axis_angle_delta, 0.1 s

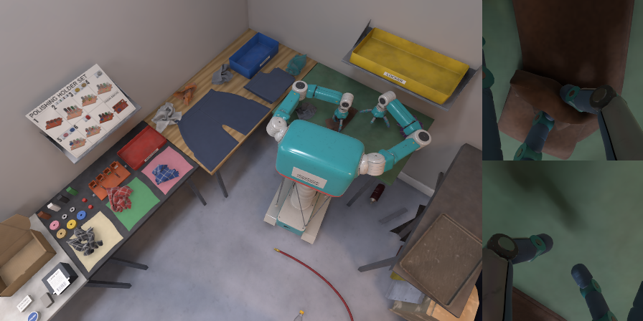R 493 -228 863, 0 -1 -100, -97 23 0, 28, tips 0 -21 123, 96 0 108, 0 21 123, -96 0 108. L 421 -24 827, 1 0 -100, 42 -91 0, 2, tips 0 6 122, 85 0 118, 0 -9 124, -76 0 121. Base. Camera -753 -31 2350, 37 27 -89, 46 -89 -8

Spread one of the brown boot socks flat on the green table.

right position: 0.0 0.0 0.0; gripper: 2.8; thumb: 0.0 -0.1 0.0; index: -0.1 0.0 0.1; middle: 0.0 0.1 0.0; ring: 0.0 0.0 0.1
left position: 0.0 0.0 -0.2; gripper: 0.0; thumb: 0.0 -2.3 -1.8; index: 0.1 0.0 0.0; middle: 0.0 3.5 -3.1; ring: 0.0 0.0 0.0
base: 0.0 0.0 0.0
